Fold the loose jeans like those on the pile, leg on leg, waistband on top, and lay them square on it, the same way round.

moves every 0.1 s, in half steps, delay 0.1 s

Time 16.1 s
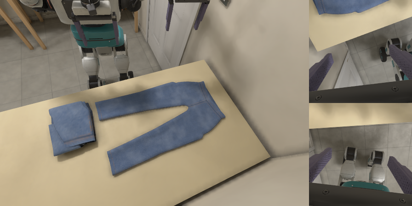C562 R452627388500600500401500484128e378572397 L543612405500600500401500484128e534565477

hold
B500500506
B500500521
L502500501 B500500538
B500500551
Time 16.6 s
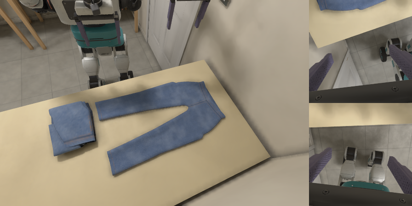C562 R457627390500600500402500478128e383572394 L547612413500600500402500478128e534565484

R501500501 B500500555
L500500503 B500500549
B500500535
L499500499 B501500516
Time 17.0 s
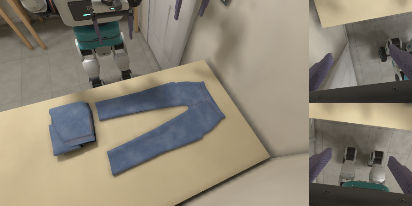C562 R469627397500600500407500464128e395572390 L555612432500600500407500464128e531565501

R499500498 L499500496 B507500502
B519500498
B533500499
R502502496 L502502496 B545500501
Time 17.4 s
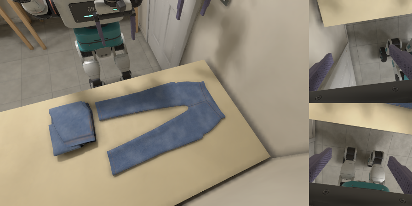C562 R472626390500600500407500464128e398572383 L558612425500600500407500464128e534565494

B554500501
B558500501
B559500501
B555500501
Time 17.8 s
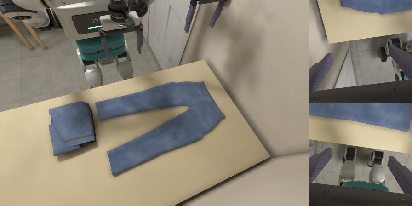C562 R481627366500600500407500464128e407572359 L567612402500600500407500464128e543565471

B548500501
B537500500
B524500500
B510500500
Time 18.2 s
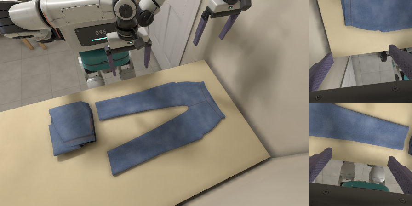C562 R487627350500600500407500464128e414572343 L573612386500600500407500464128e549565455

hold
hold
hold
hold
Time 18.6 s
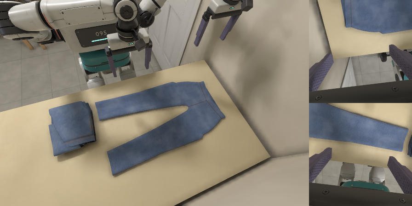C562 R487626351500600500407500464128e414572343 L573612387500600500407500464128e549565455

hold
hold
E493505
E471520
E443539
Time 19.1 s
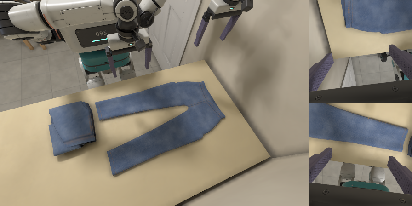C562 R487627350500600500407500464128e414572343 L573612386500600500407500464128e549565455

E424552
E427550
E450534
hold
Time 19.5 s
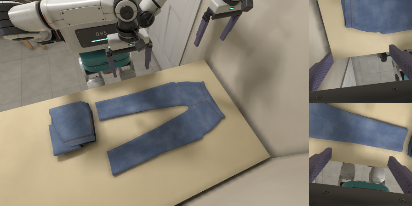C562 R487627350500600500407500464128e414572343 L573612386500600500407500464128e549565455

hold
hold
hold
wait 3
B509500500
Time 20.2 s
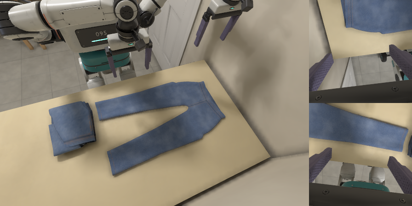C562 R487627350500600500407500464128e414572343 L573612386500600500407500464128e549565455

B524500500
B536500500
B537500500
B527500500
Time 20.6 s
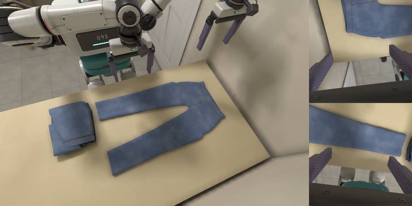C562 R492627340500600500407500464128e418572331 L577612376500600500407500464128e554565443

hold
hold
hold
hold
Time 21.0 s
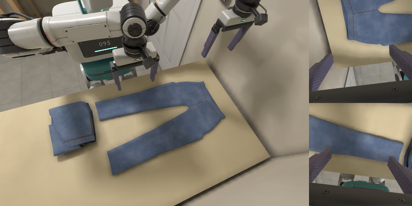C562 R493627335500600500407500464128e420572328 L579612371500600500407500464128e555565440

hold
hold
R495504484500508500497 L506506490500492500497
R492508466500514500493 L511514476500486500493e509502480
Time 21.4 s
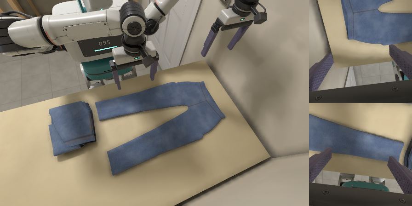C562 R493627336500600500407500464128e419572328 L579612372500600500407500463128e555565439

R491512456500518500500 L513518468500482500500e511504472
R490512453500520500492 L516520468500480500489e512506470
R489512450500520500500 L518520464500480500500e511506467
R487514445500522500495 L520522461500478500484e515510465
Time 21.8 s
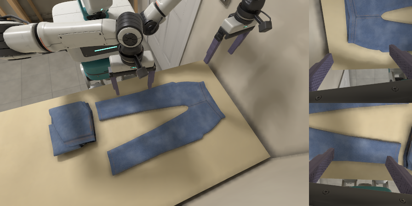C562 R491629326500600500402500478117e416574325 L582616365500600500413500450128e558566432

R487518442500524500500 L521526459500476500500e518514464
R486518439500524500495 L521528459498476499493e516516463
R487518438500526500500 L522530457498474499500e511512460
R486520435500528500494 L521530454500474500494e511514456
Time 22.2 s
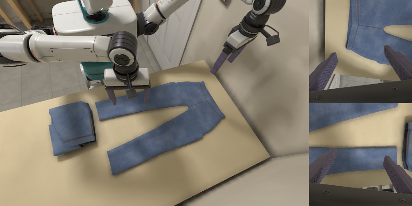C562 R488633313500600501400500496107e414577322 L587622356500600500424500435107e561569423

R485522432498528499500 L522532453500472500500e518522455
R486524435497528501494 L523534455498472499495e516524456
R487526438499528502500 L523536455498470499500e510522458
R487526438500530500494 L521536454498470499494e509524455
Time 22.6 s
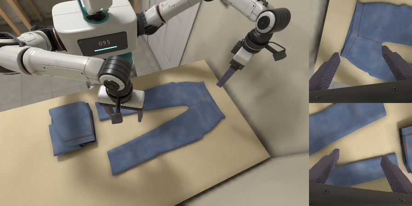C562 R485638298500600500402500518095e414581319 L592629346500600500440500420096e564573413

R488526436498530499500 L520536456500470500500e507522456
R488528440500530500494 L520538461500470500494e506524457
R490528444500530500500 L520538461498470499500e505524459
R489530446500530500495 L521540463498470499494e505526462
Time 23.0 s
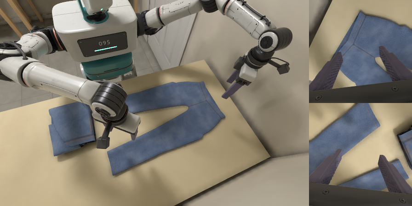C562 R482644285500600501408500540083e415586316 L596638337500600500460500408084e565579403

R492530449497530501500 L517538466498470499500e503524465
R493530455497530501494 L514540471500470500494
R495530460498530499500 L513540473500470500500
R496530463500530500495 L512538475500470500495
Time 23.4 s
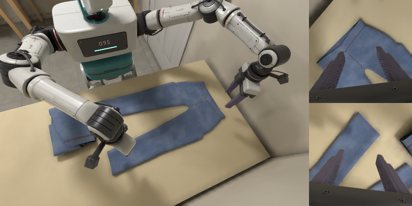C562 R480650274500600500420500560072e418591315 L600646329500600500482500402072e565584395

R499530469500528500500 L509538480498472499500
R500530475500528500495 L509538484498474499495e509524489
R499528477498526499500 L508536486500474500500
R500528479498524499495 L508536486500474500496
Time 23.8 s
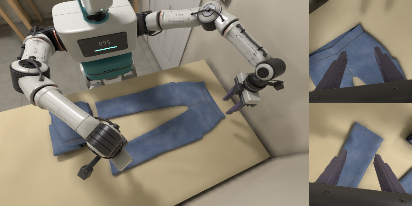C562 R480657268500600501435500576062e421596314 L602655325500600500504500400062e566589390

R499528481500524500500 L507534488500476500500
R500530484500524500497 L505532491500478500496
R502528485500522500500 L505532491498478499500
R501526487499520502496 L503530490498480499497
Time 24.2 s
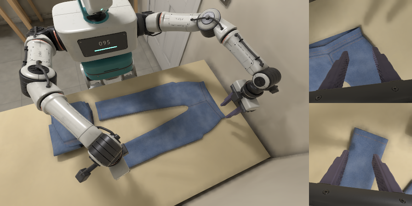C562 R480664264500600500450500587054e424601314 L603662323500600500522500402054e566593388

R501524489499518502500 L503528495500482500500
R500524491500516500500 L503526495500482500500
R499522493498512499500 L502524497500488500500
R501518494498506499500 L502520497
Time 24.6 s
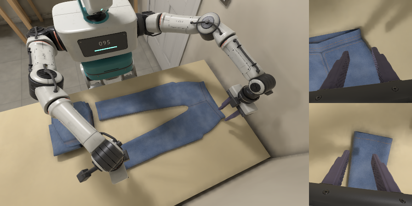C562 R480668262500600501461499592050e426604314 L604668321500600500534500406051e566595386

R500516496 L501518498500498500500
R501516498 L500518500
L500510500
R500502500
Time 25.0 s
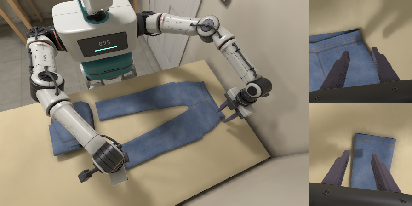C562 R480672261500600500463500593050e426606313 L604672321500600500537500407051e566597385

hold
hold
R500506500 L500508500
R500514500 L500514500
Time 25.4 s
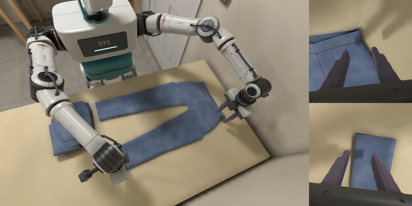C562 R480673261500600500463500593050e425606313 L604673321500600500537500407051e566597385

R499522502 L500522500
R499526502 L499526502
R500528500 L497528501
R500530500 L498528499
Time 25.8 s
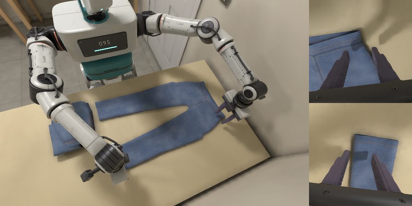C562 R480678261500600500463500593050e425608312 L604678321500600500537500407051e567599386

R499528502 L500528500
R499526502 L500526500
R500522500 L499522502e497500496
R502518501 L500516500e492494493
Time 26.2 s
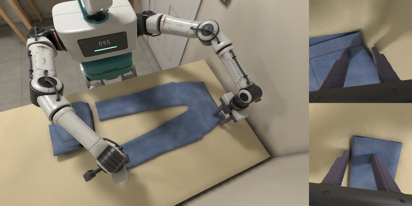C562 R480684261500600500463500593050e424610311 L604684321500600500537500407051e567601385

L499508497
L500506500
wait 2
R502506501500500500494 L500506500500500500493
hold
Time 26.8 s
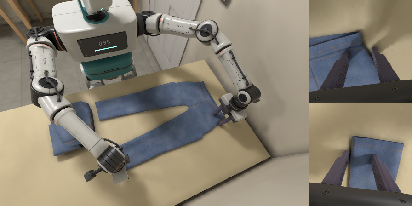C562 R480685261500600500464500593050e424610311 L604684321500600500537500407051e567600384

hold
hold
hold
R501504498500500500497
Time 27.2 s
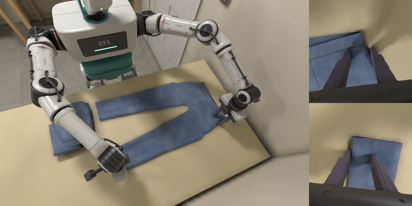C562 R480685262500600500464500593045e424611311 L603684321500600501537500407044e567600384

hold
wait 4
R501504498500500500503
hold
hold
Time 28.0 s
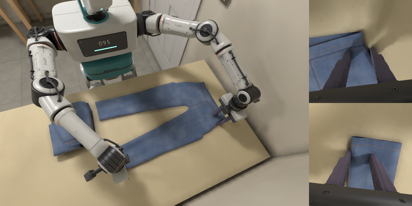C562 R479685262500600501464499593042e424611311 L603684321500600501537500407044e567600384

L499506497498500499497
L499506497498500499490
R501504498498500499497 L501506498499500502497
hold
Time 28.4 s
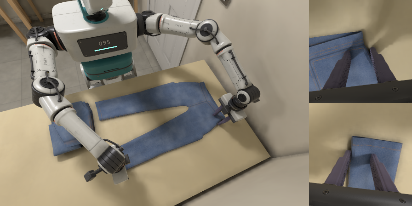C562 R480685261500600500464500593045e424611311 L603684321501600500537500407044e567600384

hold
R501504498500500500509 L501506498498500499509
hold
L500506500500500500500
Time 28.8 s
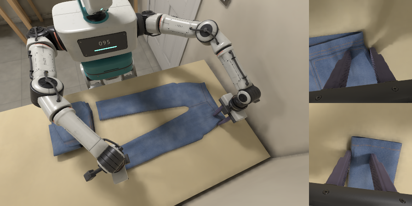C562 R480685261500600500464500593042e424611311 L603684321500600500536500407043e567600384

hold
hold
R500504500499500502494 L500506500500500500494
hold
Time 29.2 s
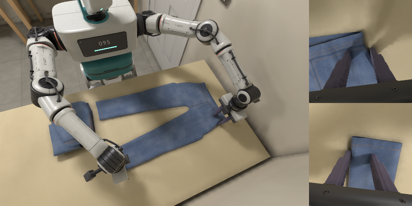C562 R480685261500600500464500593044e424611311 L604684321500600500536500407043e567600384

R501504498500500500500
hold
L500504500
hold
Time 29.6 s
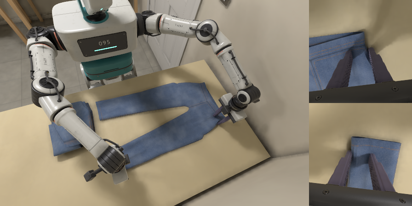C562 R480685261500600500464500593038e424611311 L603684321500600500536500407038e566600384

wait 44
R503504499500500500493 L500506500499500502494
hold
L500504500500500500494
R500504500498500499504
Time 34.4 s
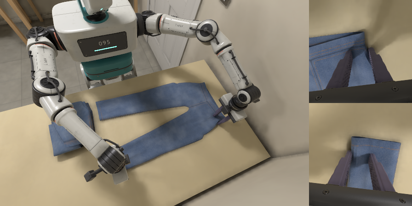C562 R480685261500600501464499593038e425611312 L603684321500600500536500407038e567600384

L501504498500500500497
R501504498
hold
hold
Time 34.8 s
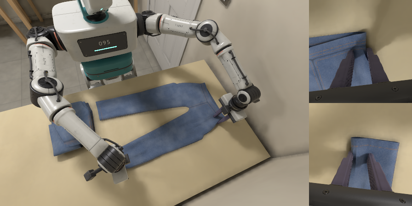C562 R480685261500600500464500593032e424610311 L603684321500600500536500407029e567600384

R500504500500500500497
R500504500500500500493 L501504498500500500496
hold
L501504498498500499497
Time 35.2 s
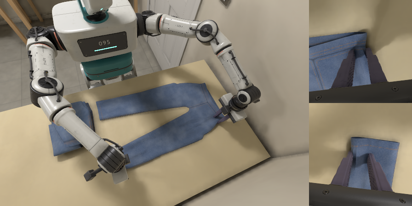C562 R480685261500600500464500593031e424610311 L603684321500600501536501407026e566600384

hold
hold
hold
R501504498500500500494 L500504500500500500496
hold
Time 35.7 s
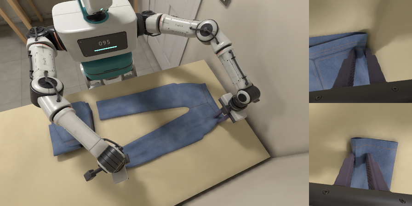C562 R480685262500600500464500593019e424610311 L603684321500600500536500407019e567600384

R501504498500500500497 L501504498500500500497
hold
R501504498499500502496 L501504498499500502496
hold
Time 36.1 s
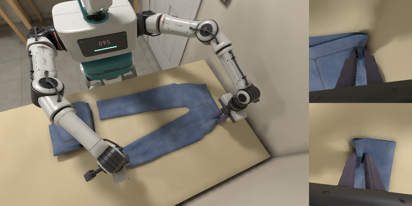C562 R480685261500600500464500593017e424611311 L603684321500600500536500407017e567600384

R500504500500500500497
hold
R499504497500500500497 L502504501500500500495
hold
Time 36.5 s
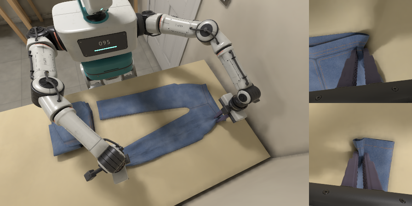C562 R480684262500600500464500593008e424611311 L603684321500600500536500407010e567600384

hold
hold
L503504499500500500495
L503504499500500500495
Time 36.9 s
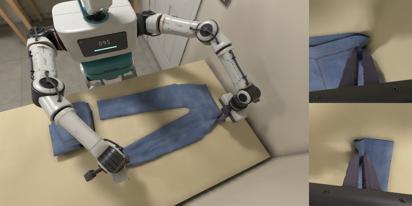C562 R480684261500600500464500593008e424611311 L603684321500600500536500407007e567600384

hold
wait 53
R499490502 L501496503
R497478505 L500486504
R495468509 L499480506
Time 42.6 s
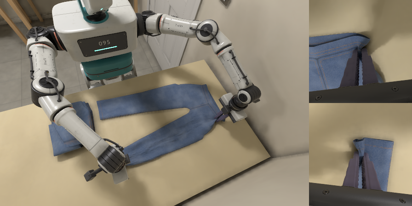C562 R480683262500600500464500593006e423609311 L603684321500600500536500407007e567599385

R495462513 L498474508
R494458515 L499472511e508488518
R493458517 L499470511e507490520
R492458518e479462504 L498470512
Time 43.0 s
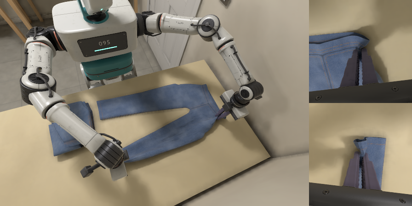C562 R479675265500600500464500593006e419602311 L603678323500600500536500407007e568596389

R490458522 L494470515
R488456525 L495470518
R488456530 L495472518
R488458534 L494472519
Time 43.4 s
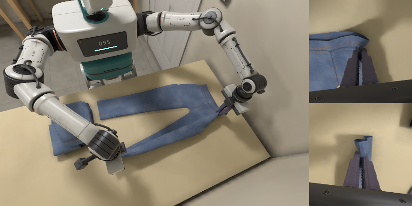C562 R476665270500600500464500593006e413594312 L602671326500600500536500407007e569591394

R487460536 L492472523
R486462538 L491472525
R485464540 L492474523
R485468540 L491478525
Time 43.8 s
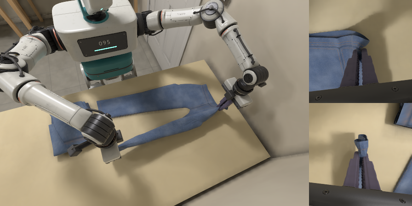C562 R474657278500600500464500593006e406586313 L600665331500600500536500407007e569587400

R484472541 L492482526
R484476541 L492484526
R484478541e474474513 L492486526
R486482541e476476514 L491486525
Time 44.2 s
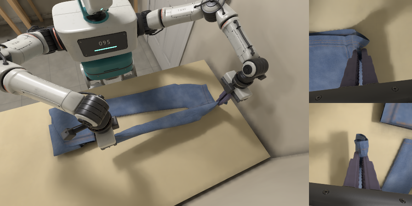C562 R470651287500600500464500593006e400581316 L598661337500600500536500407007e570584407

R486486538e478480511 L491488525
R487488536 L492492523
R488490534 L493496521
R488494530 L495496518
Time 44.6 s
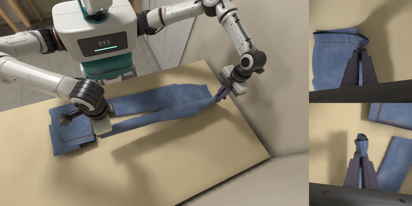C562 R467648295500600500464500593006e395577318 L596659342500600500536500407007e571583413

R490496526 L496496516
R494498515
hold
L500500500
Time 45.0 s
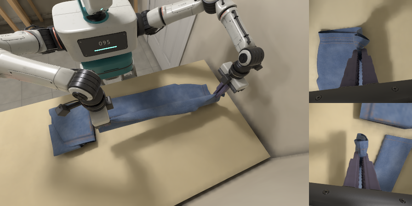C562 R466647300500600500464500593006e393576318 L595659345500600500536500407007e571583415

hold
hold
hold
hold
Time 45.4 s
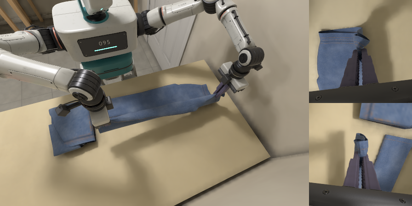C562 R466647300500600500464500593006e393576318 L595659344500600500536500407007e571583415

hold
hold
hold
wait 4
R496502507498500499500 L499502506498500499500
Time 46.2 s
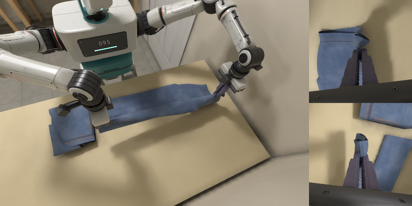C562 R466647300500600500464500593006e393576318 L595659344500600500536500407007e571583415

R494506515 L499502511497500498500
R492510518497500498500 L497502514495500497500
R492512518497500498500 L495504513493500496500
R491514520496500500500 L496506516493498496500
